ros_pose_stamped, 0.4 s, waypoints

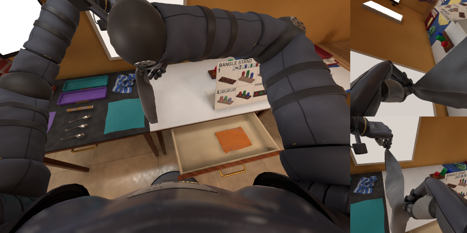R 437 80 1209, 24 41 -88, 89 -45 3, 0, tips 15 44 124, 22 52 126, 5 49 126, -13 47 121, -28 49 109. L 748 141 1217, 57 -8 -82, -33 89 -31, 0, tips 14 -47 123, 22 -52 126, 4 -45 125, -13 -47 122, -28 -49 109. Base. Head -3 58. Camera 119 -3 1444, 53 -3 -85, -5 -100 0
right_pose: {position: {x: 0.4369, y: 0.0804, z: 1.2086}, orientation: {x: -0.824, y: -0.511, z: -0.216, w: 0.117}}
right_gripper: {position: 0.0000}
right_thumb: {thumb_x: 0.0152, thumb_y: 0.0436, thumb_z: 0.1242}
right_index: {index_x: 0.0217, index_y: 0.0519, index_z: 0.1261}
right_middle: {middle_x: 0.0049, middle_y: 0.0487, middle_z: 0.1259}
right_ring: {ring_x: -0.0126, ring_y: 0.0466, ring_z: 0.1215}
right_little: {little_x: -0.0280, little_y: 0.0492, little_z: 0.1093}
left_pose: {position: {x: 0.7476, y: 0.1411, z: 1.2171}, orientation: {x: -0.208, y: 0.931, z: -0.106, w: 0.280}}
left_gripper: {position: 0.0000}
left_thumb: {thumb_x: 0.0141, thumb_y: -0.0466, thumb_z: 0.1233}
left_index: {index_x: 0.0216, index_y: -0.0523, index_z: 0.1261}
left_middle: {middle_x: 0.0045, middle_y: -0.0455, middle_z: 0.1247}
left_ring: {ring_x: -0.0127, ring_y: -0.0473, ring_z: 0.1216}
left_little: {little_x: -0.0281, little_y: -0.0486, little_z: 0.1094}
base: {forward: 0.0000, left: 0.0000, turn_left: 0.000}
head: {pan: -0.054, tilt: 1.012}

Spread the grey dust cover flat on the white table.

right_pose: {position: {x: 0.4338, y: 0.0916, z: 1.2121}, orientation: {x: -0.824, y: -0.512, z: -0.214, w: 0.117}}
right_thumb: {thumb_x: 0.0210, thumb_y: 0.0842, thumb_z: 0.0987}
right_index: {index_x: 0.0185, index_y: 0.0265, index_z: 0.1130}
right_middle: {middle_x: 0.0050, middle_y: 0.0347, middle_z: 0.1176}
right_ring: {ring_x: -0.0126, ring_y: 0.0465, ring_z: 0.1215}
right_little: {little_x: -0.0275, little_y: 0.0498, little_z: 0.1093}
left_pose: {position: {x: 0.7531, y: 0.1417, z: 1.2124}, orientation: {x: -0.195, y: 0.930, z: -0.100, w: 0.294}}
left_thumb: {thumb_x: 0.0215, thumb_y: -0.0844, thumb_z: 0.0988}
left_index: {index_x: 0.0186, index_y: -0.0265, index_z: 0.1129}
left_middle: {middle_x: 0.0052, middle_y: -0.0344, middle_z: 0.1177}
left_ring: {ring_x: -0.0127, ring_y: -0.0477, ring_z: 0.1216}
left_little: {little_x: -0.0280, little_y: -0.0485, little_z: 0.1094}
base: {forward: -0.0004, left: 0.0000, turn_left: 0.000}
